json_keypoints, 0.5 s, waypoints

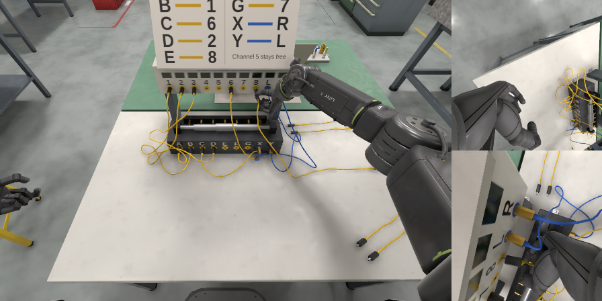R 713 -103 198, 44 83 -33, 1 -37 -93, 0, tips 13 29 91, 16 43 92, 5 38 52, -9 36 47, -18 35 42. L 360 440 237, 36 -92 -16, 0 -17 99, 23, tips 14 -15 91, 14 -64 92, 6 -37 62, -8 -34 55, -18 -33 50. Base. Head 0 53. Camera 128 2 675, 61 0 -80, 0 -100 0
{"right": {"points": [660.1, -203.2, 237.3, 713.3, -99.4, 207.5, 713.5, -106.8, 189.0], "thumb": [12.6, 29.5, 90.7], "index": [16.0, 42.6, 91.6], "middle": [5.4, 37.8, 52.5], "ring": [-8.5, 36.1, 46.6], "little": [-18.3, 35.2, 42.3]}, "left": {"points": [316.9, 550.2, 256.4, 360.0, 436.1, 258.6, 360.2, 443.5, 216.0], "thumb": [13.6, -14.5, 90.7], "index": [13.5, -63.9, 91.5], "middle": [5.5, -36.7, 62.2], "ring": [-8.4, -34.1, 55.1], "little": [-18.0, -33.1, 50.1]}, "base": [0.0, 0.0, 0.000], "head": [-0.002, 0.919]}

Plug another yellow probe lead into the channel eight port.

{"right": {"points": [661.6, -203.1, 238.6, 714.9, -99.3, 209.1, 715.2, -106.9, 190.0], "thumb": [16.6, 44.6, 82.5], "index": [19.4, 29.5, 82.4], "middle": [5.4, 37.9, 52.5], "ring": [-9.0, 35.5, 47.1], "little": [-17.8, 34.4, 43.1]}, "left": {"points": [317.3, 550.0, 256.4, 360.3, 435.9, 258.7, 360.5, 443.5, 215.7], "thumb": [13.2, -13.7, 91.4], "index": [13.5, -64.3, 91.5], "middle": [5.5, -36.7, 62.3], "ring": [-8.6, -34.2, 54.3], "little": [-17.8, -33.1, 49.6]}, "base": [0.0, -0.1, 0.000]}
